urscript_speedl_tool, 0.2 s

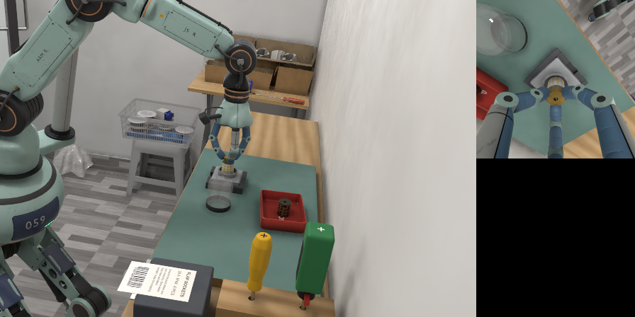R 39 507 1064, 1 100 -1, -15 1 99, 20, tips 0 -18 146, 16 9 146, -15 9 145. Base. Camera 606, 5 43 90, 99 -12 0

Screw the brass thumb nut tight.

speedl(in_tool([0.001, 0.002, 0.004, 0.00, 0.02, 1.95]), a=5)
rq_move(246)
set_thumb([0.000, 0.005, -0.003])
set_index([-0.006, -0.004, -0.005])
set_middle([0.000, 0.000, 0.000])
set_base([0.000, 0.000, 0.00])
